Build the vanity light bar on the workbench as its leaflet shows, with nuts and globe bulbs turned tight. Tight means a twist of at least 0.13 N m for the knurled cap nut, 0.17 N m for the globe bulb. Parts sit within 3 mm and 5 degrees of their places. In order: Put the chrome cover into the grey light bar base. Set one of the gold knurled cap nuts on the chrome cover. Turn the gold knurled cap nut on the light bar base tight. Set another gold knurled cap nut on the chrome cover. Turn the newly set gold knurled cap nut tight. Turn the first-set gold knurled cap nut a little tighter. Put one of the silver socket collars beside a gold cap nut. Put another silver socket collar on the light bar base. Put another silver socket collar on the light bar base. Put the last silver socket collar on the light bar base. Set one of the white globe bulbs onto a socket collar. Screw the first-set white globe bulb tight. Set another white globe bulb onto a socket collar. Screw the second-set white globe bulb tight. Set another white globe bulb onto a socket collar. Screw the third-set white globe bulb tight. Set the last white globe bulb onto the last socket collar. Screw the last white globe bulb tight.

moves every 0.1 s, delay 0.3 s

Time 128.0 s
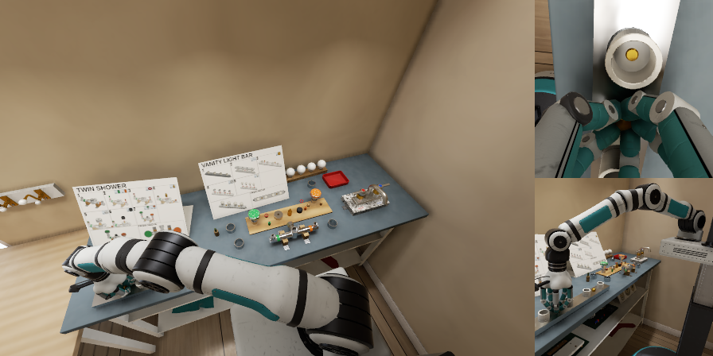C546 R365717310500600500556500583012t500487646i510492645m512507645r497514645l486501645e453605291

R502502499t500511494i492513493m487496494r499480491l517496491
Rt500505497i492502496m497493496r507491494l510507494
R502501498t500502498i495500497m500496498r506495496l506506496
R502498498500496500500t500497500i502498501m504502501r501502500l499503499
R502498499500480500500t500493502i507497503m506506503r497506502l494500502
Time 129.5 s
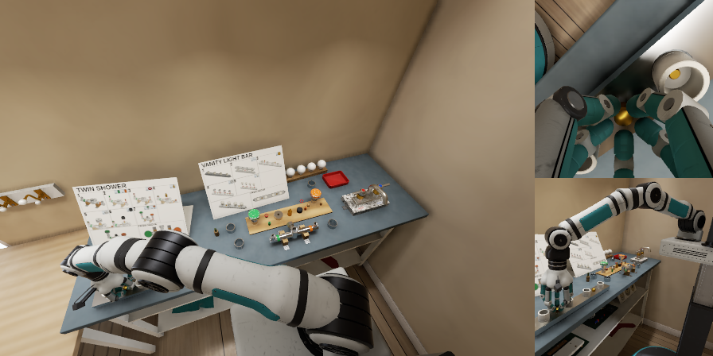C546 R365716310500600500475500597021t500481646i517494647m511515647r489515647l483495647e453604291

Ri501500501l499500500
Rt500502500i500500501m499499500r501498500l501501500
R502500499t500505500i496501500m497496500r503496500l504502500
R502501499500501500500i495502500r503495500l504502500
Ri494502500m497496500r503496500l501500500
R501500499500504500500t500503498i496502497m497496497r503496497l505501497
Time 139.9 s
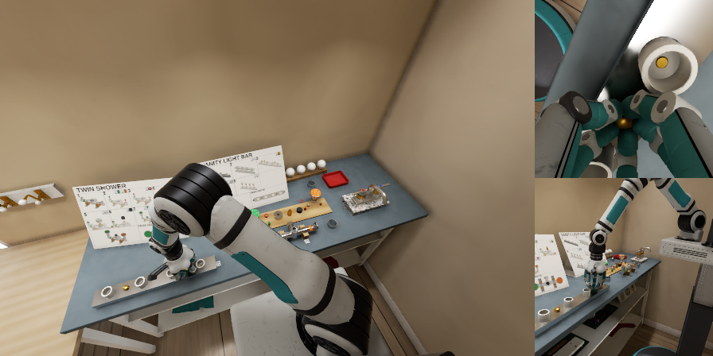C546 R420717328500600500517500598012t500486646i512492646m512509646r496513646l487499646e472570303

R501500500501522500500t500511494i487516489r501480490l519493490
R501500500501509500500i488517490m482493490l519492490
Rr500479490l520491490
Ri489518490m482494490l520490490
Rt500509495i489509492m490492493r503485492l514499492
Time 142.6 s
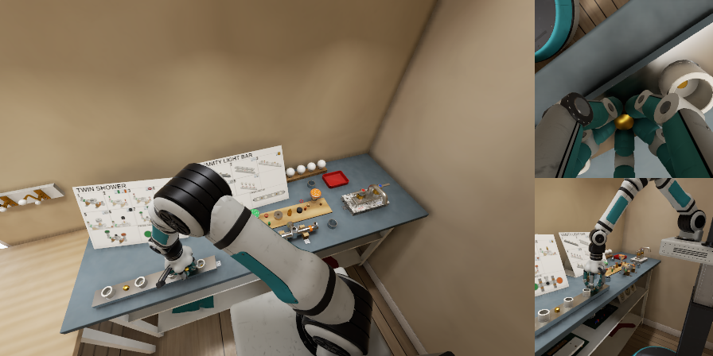C546 R420717328500600500467500594015t500484648i515495648m509513648r491513648l485495648e472570303

R501500499500537500500t500513492i485509490m488487489r507485490
R500500500500538500500i486511490m486488489r505484490l517500490
R500500500500538500500t500512493i487512490m485489489r504483490l517498491
R501500500500538500500i487513490m484490489l518495491
R501500500500536500500i489514491m483492490r501482491l519492490
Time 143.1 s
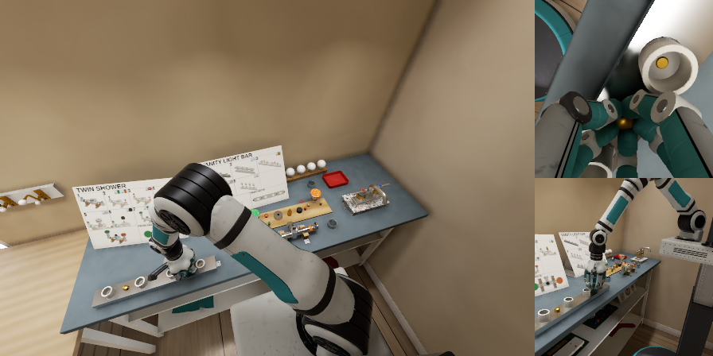C546 R419717328500600500517500599012t500486646i512492646m511509646r495513646l487499645e472570303

R501500500500523500500m482493490r499480491l520491490
Ri491516492m481494491l520489490
Rm481495491r498479491l520488490
hold
R501499499500500500500
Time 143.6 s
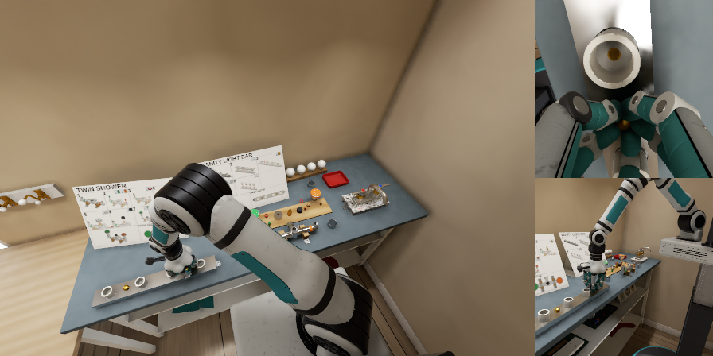C546 R419717328500600500570500572011t500486646i510492645m511507645r498514645l486501645e472570303

Ri493508494m487492491r500479489l515506490
Rt500508496i495500497m497496497r502486492l508513494
Rt500503499i499497500m503496499r502494497l503511498
Rt500502499i498497499r507498497l504509497
Rt500501499
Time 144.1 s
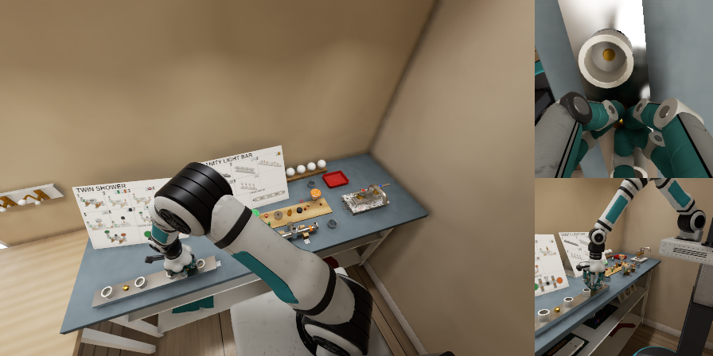C546 R419716328500600500570500571008t500487645i509500643m502510644r491510646l490488645e473570303

Ri498499499r505498498
hold
R501504499t500499500i499499500m502497499r504499498l503504498
R502504499500501500500t500496501i503497501m504501501r501503500l498503500
Rt500493502i507496503m507504503r499506502l494502502
Rt500493502i507496503m507505503r498507502l494502501
R501503499t500494502i507497503m506505503r497507503l495500502
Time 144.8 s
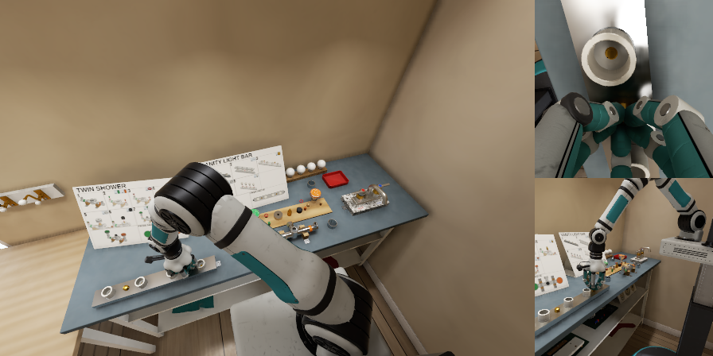C546 R419716328500600500570500571007t500489644i510498644m504510644r491508645l488493645e472570303

Rt500498501m503503501r498506502l498499501
R502499499i501500500m500501500r498506502l500499500
R502497499t500501500
R502491500r498506503
R502484500
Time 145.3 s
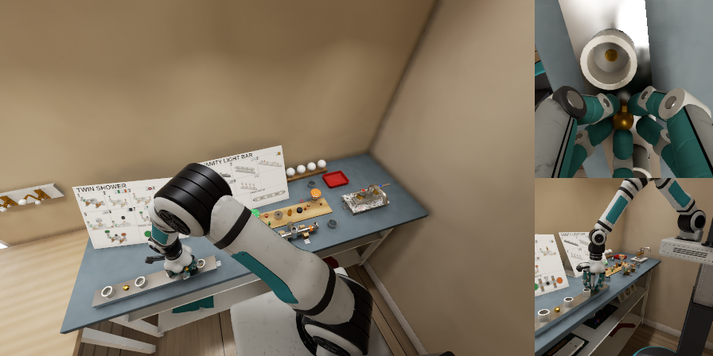C546 R419717328501600500571500570021t500480647i519494647m512515647r490513646l482494647e472570303

R502478499r499503501
R502475499r500498499
R501482499
R501492499r501497499
hold
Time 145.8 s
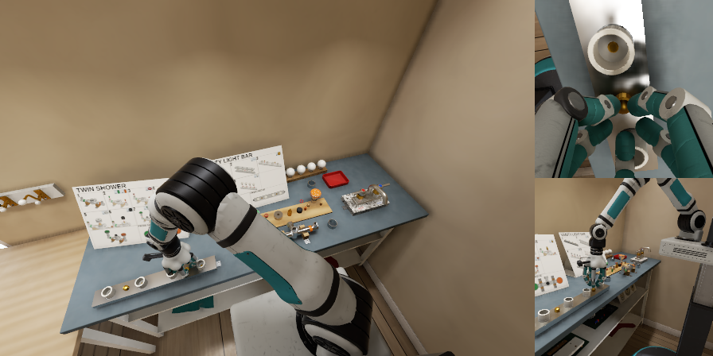C546 R420710327500600500571500570023t500481647i518494647m511515647r488518648l483494647e475566302

hold
R506489502t500499500r499500500l499500500
R514481504t500496500i504499500m502503500r497503500l496499500
R532483510t500492500i507498500m504506500r495506500l492498500
R549491516t500490500i510497500m506508500r494509500l490497500
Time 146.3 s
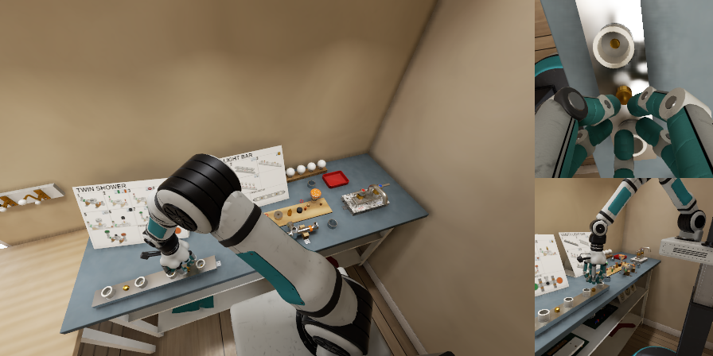C546 R420706327500600500571500571021t500481647i518494647m511515647r489515647l483494647e477563301

R558497520500501500500t500489500i511496500m507510500r494510500l489497500
R560499520t500490500i510497500m507509500r494509500l490497500
R560500520
R560500520501501499500i504499500
R560499520l498499500
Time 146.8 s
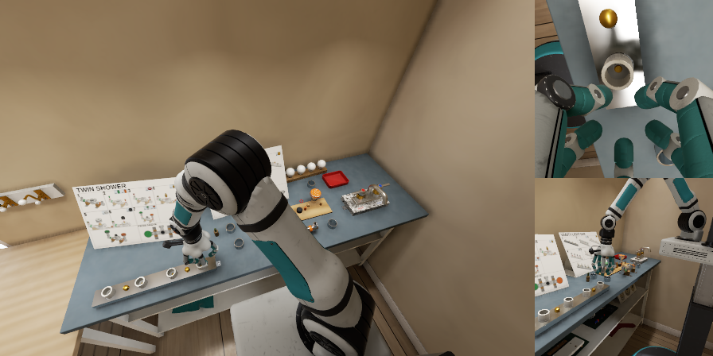C546 R442701336500600500571501570045t500469647i529491646m517524647r482524647l472491646e489554303

R560499519500501500500
R560500520500501500500
R560500520501501499500
R560499520501502499500
R560499520
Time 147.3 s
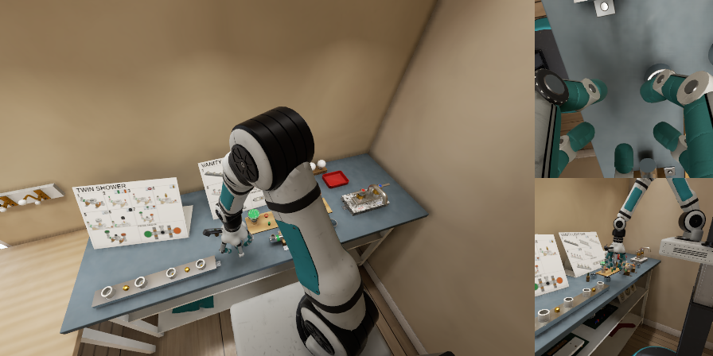C546 R474701347499600499573501569056t500464647i534489646m521529647r479529647l466489646e504548310

R560500520
R560500520500501499500
R560499521
R560499521500501499500
R560500520500502499500
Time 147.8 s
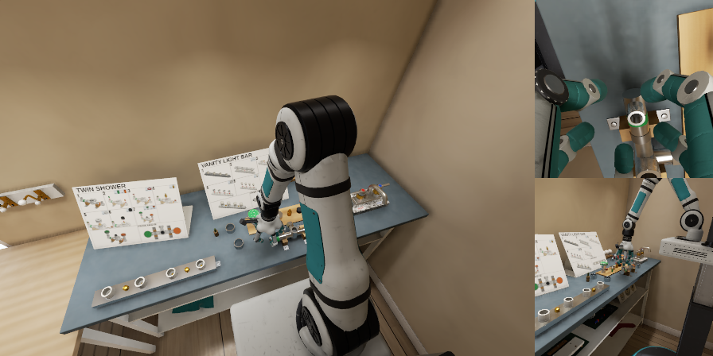C546 R506701358499600500574501567056t500464647i534489646m521529647r479529647l466489646e520546316

R560500520
R560500521501501499500
R560500521501501499500
R560499521
R560499521500501499500
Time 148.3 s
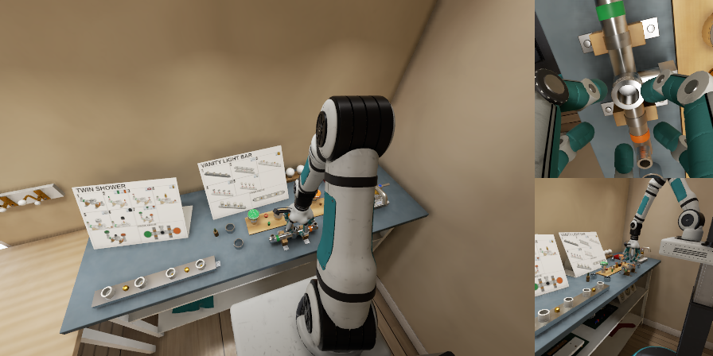C546 R538701369499600500576501566056t500464647i534489646m521529647r479529647l466489646e536548321

R560501521500502499500
R557504520
R546514516500501499500
R533525511500501499500
R518528506
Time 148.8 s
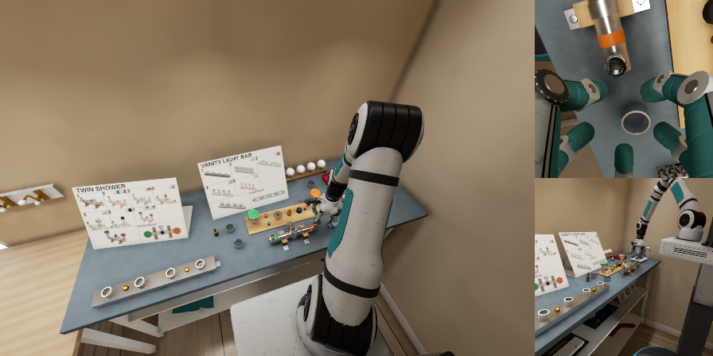C546 R570702381499600500577501564056t500464647i534489646m521529647r479529647l466489646e552553326

R506524501
R500513499
hold
R499499499
hold
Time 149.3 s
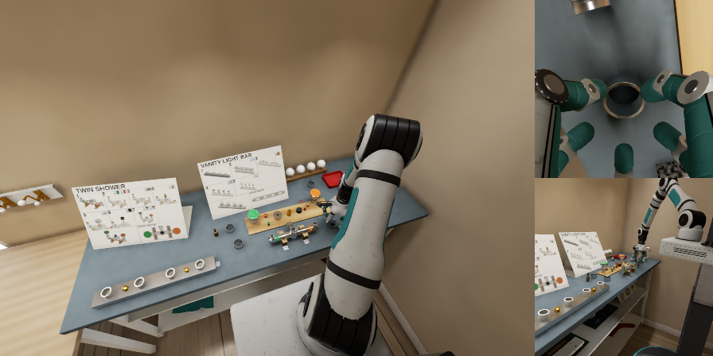C546 R582714385499600499578501563056t500464647i534489646m521529647r479529647l466489646e562564334

hold
hold
R499500499
R498500499
hold
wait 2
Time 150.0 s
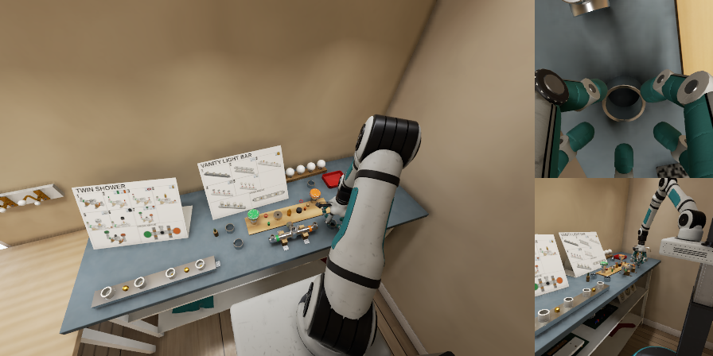C546 R582714385500600500578500563056t500464647i534489646m521529647r479529647l466489646e562565335

R500509499
R501519499
R501521499
R501517499
R500509498501501500500
hold
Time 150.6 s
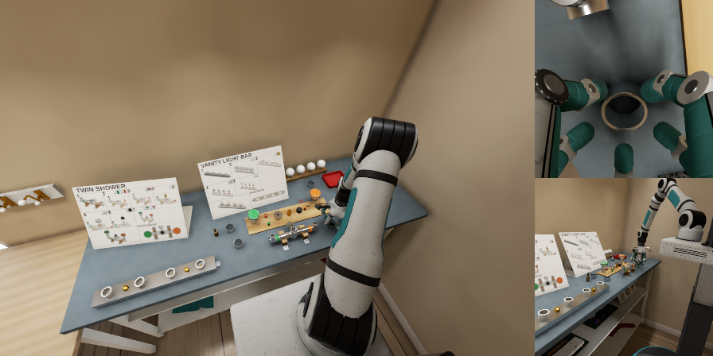C546 R582719385500600500578500563056t500464647i534489646m521529647r479529647l466489646e563568338

R499499499
hold
Rt500503500i499500500m499499500r501498500l501500500
Rt500506500i496501500m497496500r503496500l505502500
Ri492502500m495493500r503496500l508503500
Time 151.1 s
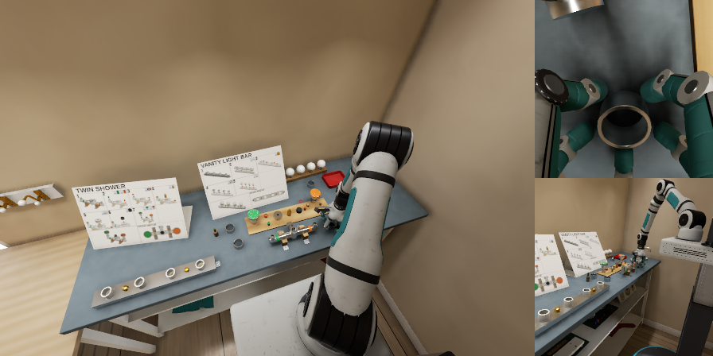C546 R582723385500600500578500562056t500464647i534489646m521529647r479529647l466489646e564571340

Rt500506500i494502500m497496500r503496500l504502500
Rt500506500i496501500m497496500r503496500l505501500
Ri496501500m497497500r503496500l504501500
Rt500503498i495502498m496495498r503496498l505501498
Rt500507496i490503496m493490495r506491495l510503496
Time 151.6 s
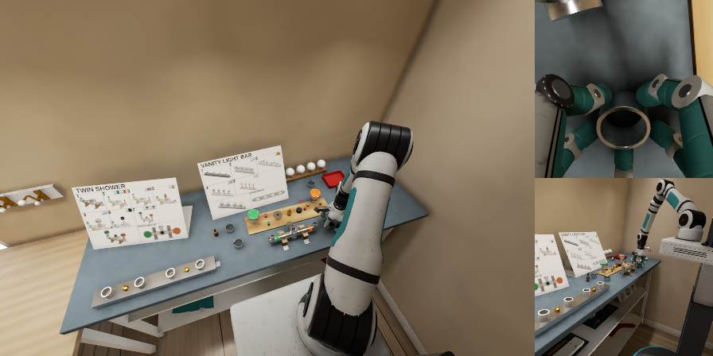C546 R582724385500600500578500562044t500470647i528491646m518524647r482525647l472491647e564571340

R500497499t500509495i488504494m492488493r508489493l512504494
R500487499t500510495i488504494m491488493l513505494
R500474498i488505494r508489494
R497458498m491488493l513505494
R492447497r509489494
